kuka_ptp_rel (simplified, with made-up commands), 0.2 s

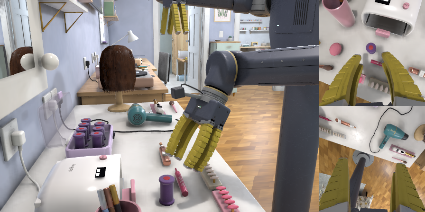R joints 99 37 -86 115 -119 117 -142, 507 -146 375, 0 0 -100, 3 -100 0, 110. L joints 58 46 -78 103 60 -87 100, 661 293 90, 52 11 -85, 21 -98 0, 53. Camera 893 813 369, -31 -92 -25, -95 32 -1

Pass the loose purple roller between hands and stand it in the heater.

R: PTP_REL {A1 0.00, A2 -0.04, A3 -0.02, A4 -0.05, A5 0.00, A6 0.00, A7 -0.02}
L: PTP_REL {A1 -0.96, A2 -0.58, A3 -0.03, A4 -1.92, A5 -1.53, A6 1.96, A7 -1.19}
L: GRIP(52.0)
